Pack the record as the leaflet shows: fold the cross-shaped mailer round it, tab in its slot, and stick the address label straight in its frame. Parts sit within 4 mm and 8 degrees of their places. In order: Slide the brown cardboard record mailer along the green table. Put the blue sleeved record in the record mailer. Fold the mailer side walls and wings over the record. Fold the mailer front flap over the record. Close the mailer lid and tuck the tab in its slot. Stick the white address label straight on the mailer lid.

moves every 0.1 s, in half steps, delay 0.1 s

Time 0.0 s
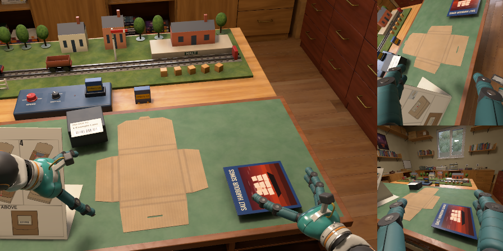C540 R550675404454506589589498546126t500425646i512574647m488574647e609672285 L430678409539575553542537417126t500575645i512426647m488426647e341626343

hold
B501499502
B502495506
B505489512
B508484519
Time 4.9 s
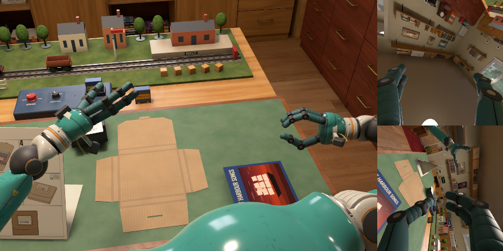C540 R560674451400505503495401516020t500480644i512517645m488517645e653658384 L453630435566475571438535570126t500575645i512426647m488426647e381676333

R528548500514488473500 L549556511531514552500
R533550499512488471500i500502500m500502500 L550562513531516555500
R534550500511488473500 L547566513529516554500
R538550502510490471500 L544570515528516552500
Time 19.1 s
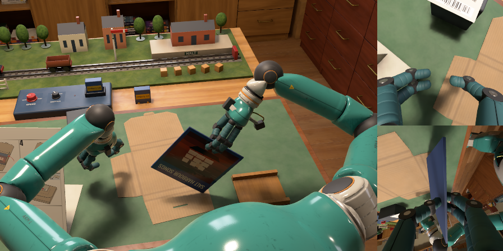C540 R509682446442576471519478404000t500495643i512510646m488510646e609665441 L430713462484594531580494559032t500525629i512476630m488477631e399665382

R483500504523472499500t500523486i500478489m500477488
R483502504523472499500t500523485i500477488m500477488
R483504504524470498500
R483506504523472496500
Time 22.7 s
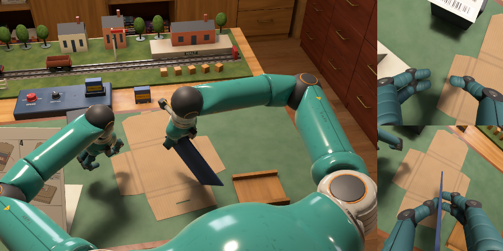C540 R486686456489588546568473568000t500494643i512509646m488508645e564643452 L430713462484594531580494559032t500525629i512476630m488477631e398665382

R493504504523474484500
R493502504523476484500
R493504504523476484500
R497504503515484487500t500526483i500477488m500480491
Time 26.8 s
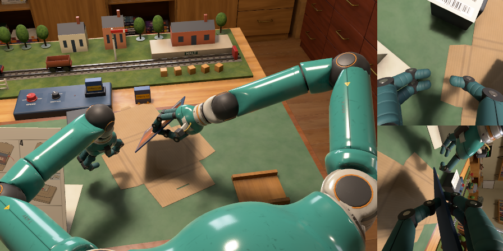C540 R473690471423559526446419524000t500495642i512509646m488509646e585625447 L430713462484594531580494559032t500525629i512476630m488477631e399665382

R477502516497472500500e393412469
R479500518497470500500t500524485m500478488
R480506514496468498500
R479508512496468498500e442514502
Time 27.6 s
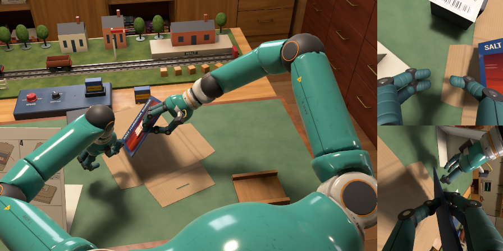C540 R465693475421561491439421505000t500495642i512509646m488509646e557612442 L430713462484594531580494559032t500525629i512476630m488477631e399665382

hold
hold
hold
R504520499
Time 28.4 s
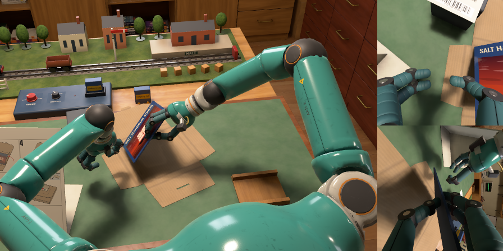C540 R467699475421560491439421505000t500495643i512509646m488509646e560616445 L430713462484594531580494559032t500525629i512476630m488477631e398665382

R534546497
R529548497
R525550495
R522554495
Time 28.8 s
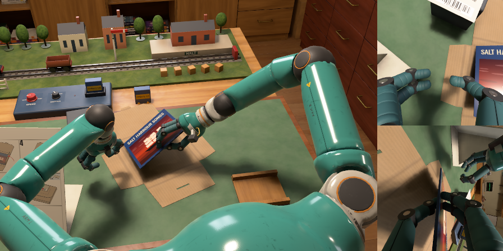C540 R474709474420560491440420504000t500493644i512508645m488509646e567623448 L430713462484594531581494559032t500525629i512476630m488477631e398665382

R517550496
R509530498t500528482i500479489
R504512499
R502504499
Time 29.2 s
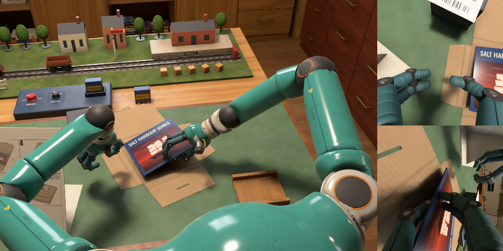C540 R478718473420559492440420504000t500492645i512507645m488510645e570630450 L430713462484594531580494559032t500525629i512476630m488477631e398665382

hold
hold
R502508499t500529480i500481489
R502516499
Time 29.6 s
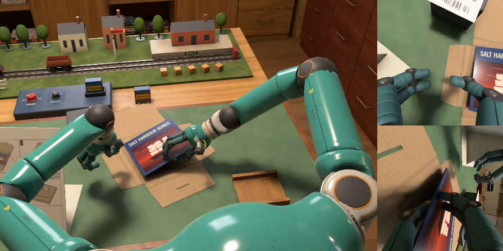C540 R478718473420559492440420504000t500492645i512507645m488510645e570631450 L430713462484594531580494559032t500525629i512476630m488477631e398665382

R502520499
R502520499t500528481i500481490
R502520499
R502520499
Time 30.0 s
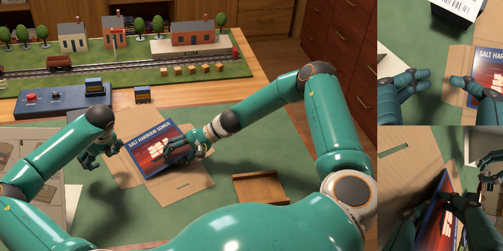C540 R479722473419559492441419504000t500492645i512507645m488511645e571634451 L431713462484594531580494559032t500525629i512476630m488477631e398665382

R500516497
hold
hold
R499502498 L514510517498502501500
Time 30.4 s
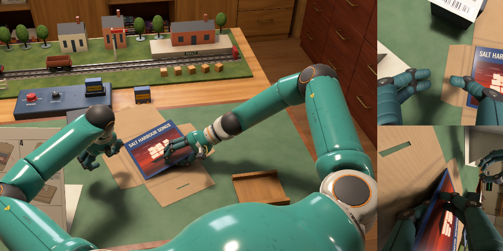C540 R479723473419558492442419504000t500492645i512507645m488512645e572636451 L431713462484594531581494559032t500525629i512476630m488477631e398665382

R497496497 L530520532497506505500
R497498497i500482491 L536522537495508507500
R496500495498496494500 L535520536497506505500
L535522533497506505500
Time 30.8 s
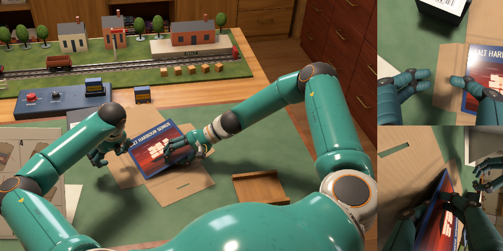C540 R479722473419558492441419504000t500492645i512507645m488512645e572635451 L437717468482594529583498556032t500525629i512476630m488477631e405666388

R495502494496496495500 L535522533495508507500
R496506495 L535522536498506507500
R497508497t500529480i500483492 L534520534498506507500
R499508498 L521514519
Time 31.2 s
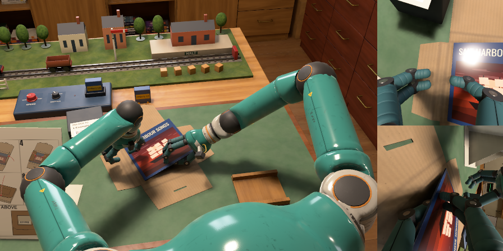C540 R478722473419558491441419503000t500492645i512507645m488512645e571634451 L445722476479594527586504552032t500525629i512476630m488477631e415667396

L506504508
R497506497 L498500501
hold
hold
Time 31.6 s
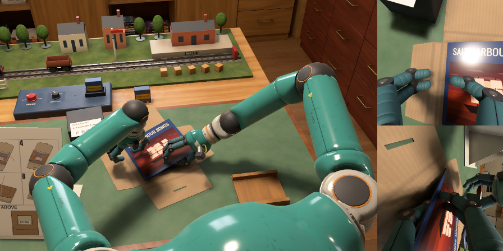C540 R478722473419558491441419503000t500492645i512507645m488512645e571635451 L446723478478594527586505551032t500525629i512476630m488477631e419668398

R499498498
R499492498
R499488498
R499488498
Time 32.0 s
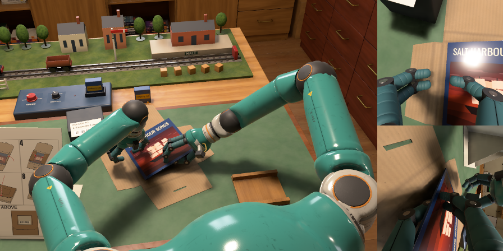C540 R478721473419559491441419503000t500492645i512507645m488511645e571634451 L446723478479594527586505551032t500525629i512476630m488477631e419668398

R496492495t500530478
R494498492499502496500
R492500491
R492502491499502498500
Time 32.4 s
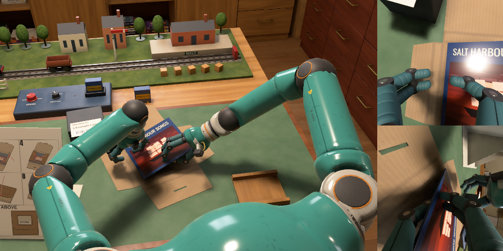C540 R477719472420560491440420504000t500492644i512507645m488511645e570632450 L446723478479594527586505551032t500525629i512476630m488477631e419668398

R494508492
R497514497
R499516498
R500516500i500484493m500476490
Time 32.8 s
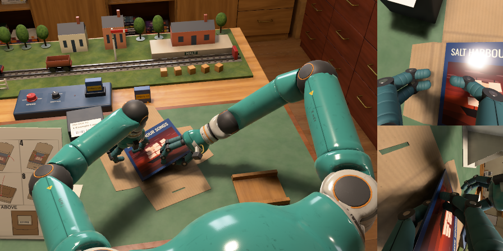C540 R477721471419559492441419504000t500492644i512507645m488512645e571633451 L446723478479594527586505551032t500525629i512476630m488477631e419668398

R500512500
hold
hold
hold
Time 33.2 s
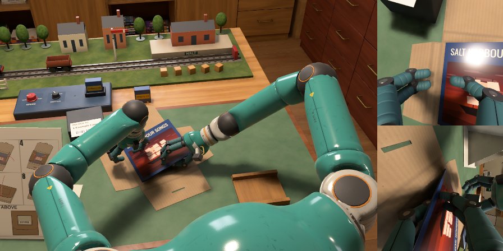C540 R477722471419558492442419504000t500492644i512507645m488512646e571635451 L446723477479594527586505551032t500525629i512476630m488477631e419668398

L480508498505508488500
L462514495512516477500
L460518492512516477500
L472520495508512485500
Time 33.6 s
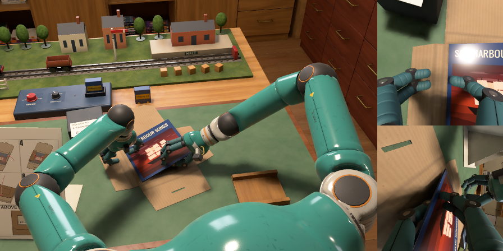C540 R477722471419558492442419504000t500492644i512507645m488512646e571635451 L441725477491594533589493544032t500525629i512476630m488477631e412670393

L486522499504506492500
L496522501
L500514500
Lm500499500
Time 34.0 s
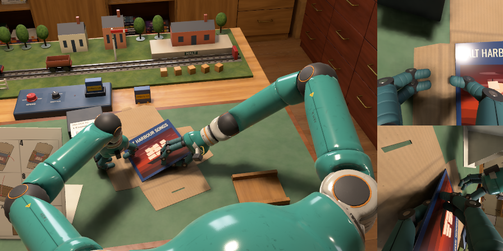C540 R477722471419558492442419504000t500492644i512507645m488512646e571635451 L439729477497593536591487540031t500525629i512476630m488477630e407673388

Lm500499501
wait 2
R499498498 Lm500498502
R499490498
R496492495498500494500i500485493
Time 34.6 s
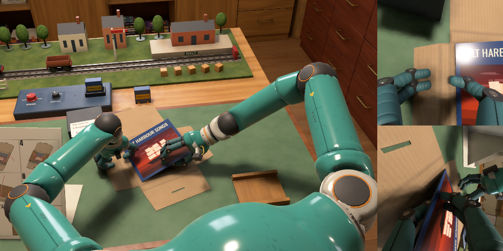C540 R477721471419558492441419504000t500492644i512507645m488512646e571635451 L439729477497593536591487540031t500525629i512476630m488477630e407673388

R495500491t500531477
R495502491497502497500
R495504491 Lm500497502
R495512494 L500508500m500497503
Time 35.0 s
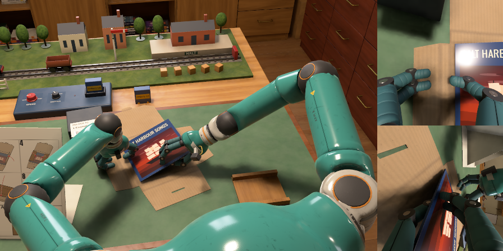C540 R476720469419559494441419505000t500493644i512507645m488511646e571633451 L439729477497593536591487540031t500525629i512476630m488477630e407673388

R496518495
R497516497
hold
hold
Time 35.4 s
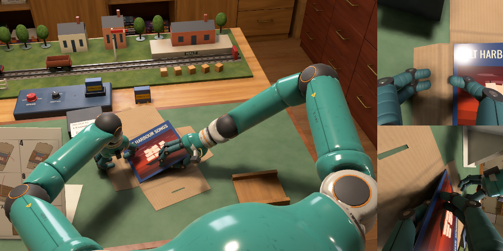C540 R475722469419558494442419505000t500493644i512507645m488512646e572636451 L439729477497593536591487540031t500525629i512476630m488477630e407673389

L505510503498496507500t500504500i500496500m500492503
L509512505493494514500
L508512506491492518500t500507500i500494500m500488502
Rt500524484i500489496m500481493 L505514506491492518500m500489502
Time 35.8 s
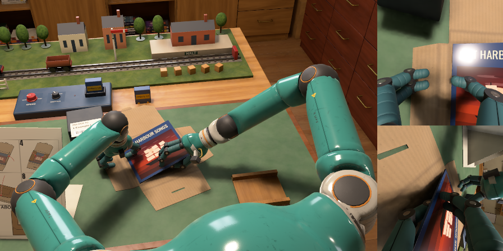C540 R475722469419558494442419505000t500493644i512507645m488512646e573636451 L440729477489594533590495543038t500528629i512473631m488473630e410672391

R494504500t500509496i500496499m500493498 L503512503493496511500i500497500m500490502
R492500499t500499500i500501500m500501500 Lt500505502
R489496499t500498500i500502500m500502500 Lt500505502
R487494500t500497500i500504500m500503500 Lt500506502m500499500
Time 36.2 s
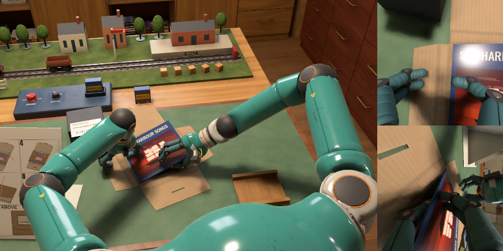C540 R475722469419558494441419506003t500491645i512508645m488513646e572636451 L440729477484594530589501545045t500529628i512470631m488464632e414671394

R490494501t500497499i500505500m500504500 Lt500506502m500500501
R496498498t500492499i500509500m500507500 Lm500501500
R499500493t500491500i500508501m500505501 Lm500502500
R502502490t500491500i500507501m500503500 Lt500505503m500503500
